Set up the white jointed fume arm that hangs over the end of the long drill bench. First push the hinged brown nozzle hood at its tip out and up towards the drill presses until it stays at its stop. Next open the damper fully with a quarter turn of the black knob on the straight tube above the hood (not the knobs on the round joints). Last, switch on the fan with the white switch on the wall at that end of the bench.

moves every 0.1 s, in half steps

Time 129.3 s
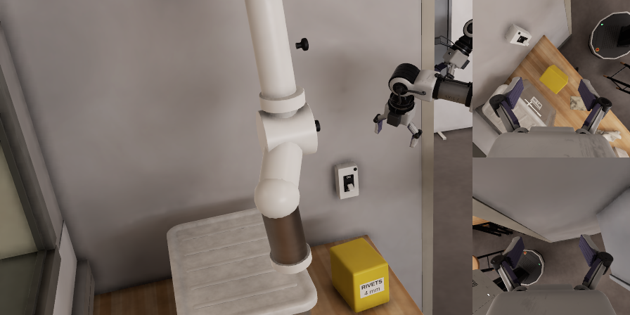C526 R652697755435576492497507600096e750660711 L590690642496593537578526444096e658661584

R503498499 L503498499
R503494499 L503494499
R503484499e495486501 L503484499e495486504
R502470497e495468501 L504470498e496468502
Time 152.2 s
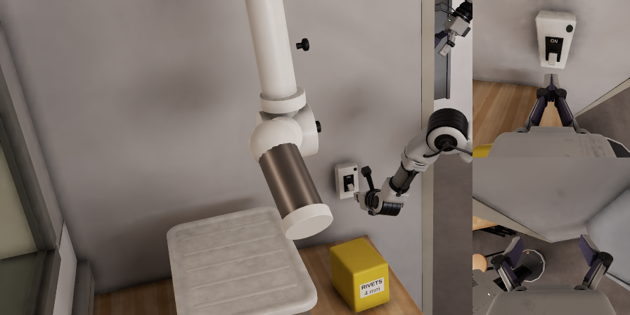C526 R652668755435576492497507600096e750632711 L567755676476538590597500526000e614669599

L495520527
L494526538
L493522540
L494516534
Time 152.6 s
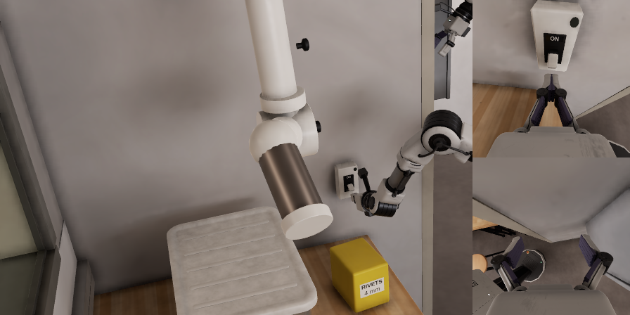C526 R651668755435576493497507600096e750632711 L565760684477538590597500525000e613674609

L496506523
L498492511
L502480501
L503474495
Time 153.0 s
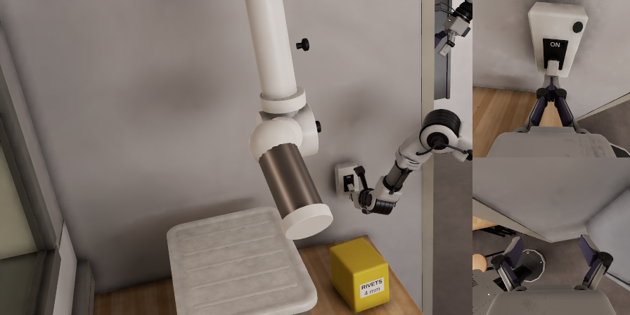C526 R652668755435576492497507600096e750632711 L564760687476538589597500526000e614674612

L503472495
L501468498
L501470503
L502482504
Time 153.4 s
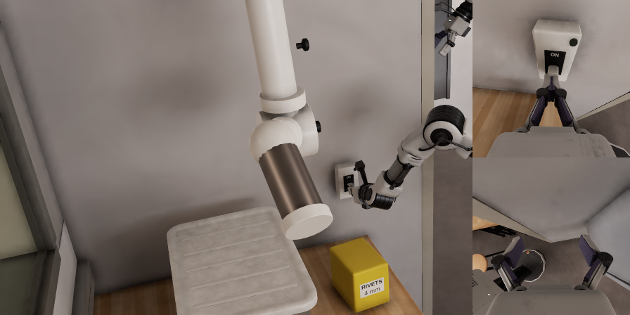C526 R652668755435576493497507600096e750632711 L564754687476538590597500526000e616671610

hold
hold
hold
L507494481
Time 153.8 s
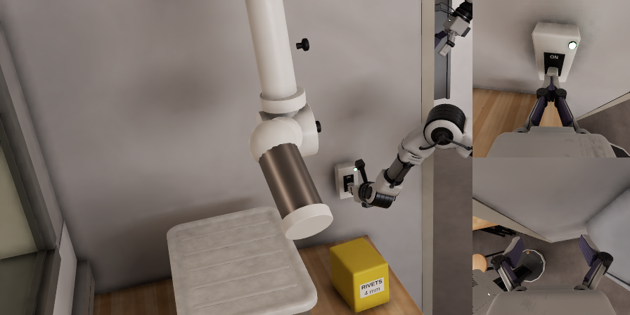C526 R651668755435576492497507600096e750632711 L564754687476538590597500525000e616670610

L513492459502500501540
L520490435500500500540
L525486417500500500540
L525482410500502500540
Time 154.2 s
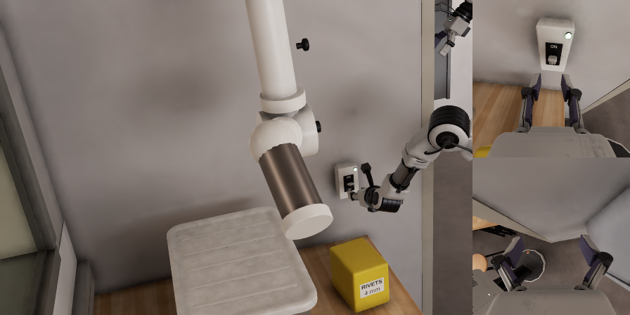C526 R652668755435576492497508600096e750632711 L567752675476537590597500526043e615667596

L523482414500502500540
L518486434500500500540
L515490455
L510494478
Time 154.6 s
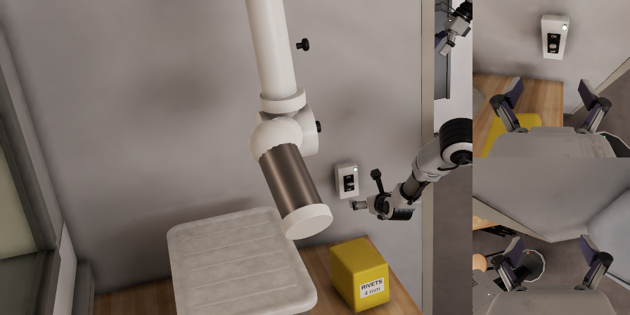C526 R652668754435576492497507600096e750632711 L571749660476537590597500526096e615666575

hold
hold
L502498501
hold
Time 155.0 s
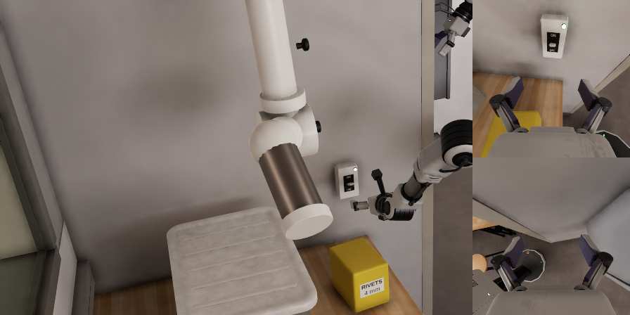C526 R651668755435576492497507600096e750632711 L571749659476537590597500525096e615666574

hold
hold
hold
hold
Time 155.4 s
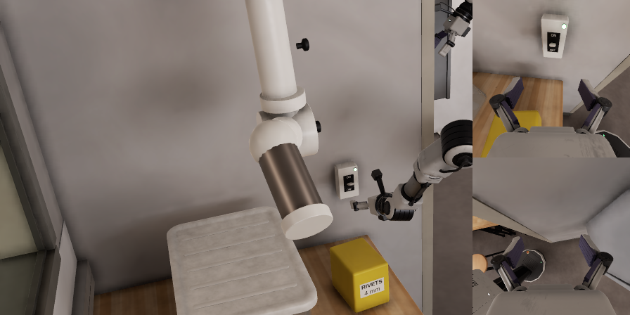C526 R651668755435576492497507600096e750632711 L571749659476537590597500525096e615666573

hold
hold
hold
hold
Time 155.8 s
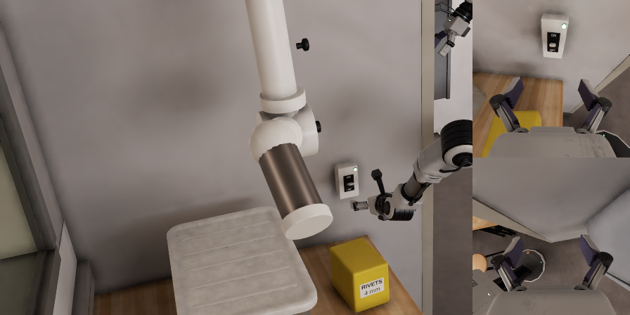C526 R651668755435576492497507600096e750632711 L571749659476537590597500525096e615666574

hold
hold
hold
hold
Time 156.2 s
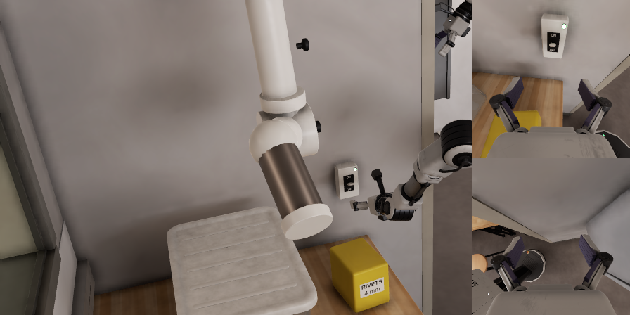C526 R651668755435576492497507600096e750632711 L571749659476537590597500525096e615666574

done
